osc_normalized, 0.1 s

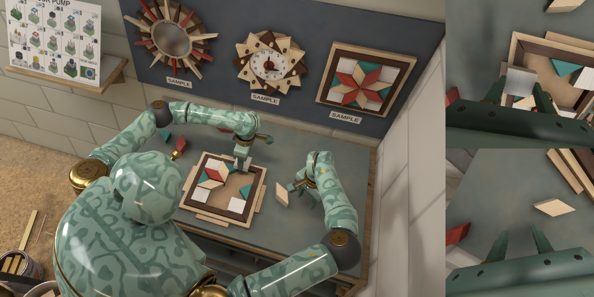R 578 -183 112, 0 0 -100, 16 99 0, 47. L 557 89 101, 0 1 -100, -91 -42 -1, 54. Base. Camera -41 -374 1136, 45 42 -79, 70 -72 1

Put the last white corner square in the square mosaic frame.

[0.000, 0.000, 0.000, 0.000, 0.000, 0.000, 0.14, -0.026, -0.058, -0.020, -0.005, -0.002, 0.007, 0.20, 0.000, 0.000, 0.000]
